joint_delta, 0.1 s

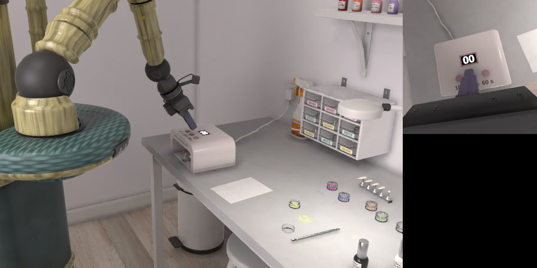R joints -84 49 -3 114 68 -18 -30, 204 515 123, 37 34 -86, 67 -74 0, 0. Torso joints 714. Camera 620 -721 567, -28 90 -34, 95 30 1

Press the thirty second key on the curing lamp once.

R505504506501490494509500
